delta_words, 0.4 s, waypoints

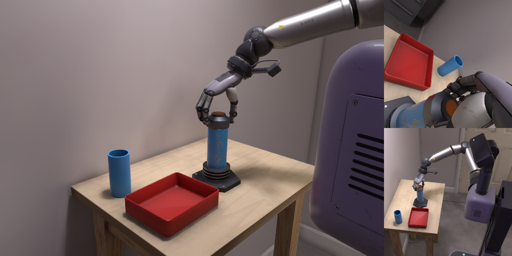R 66 218 730, 1 100 0, -96 1 -28, 47, tips 13 9 105, 18 68 105, 3 69 105, -11 64 102. Base. Camera 380, 0 31 95, 100 -1 0

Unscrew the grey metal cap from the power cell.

R right 3 away 3 ccw 61 close 15t500518498i499491499m501492499r500499500 B500500500
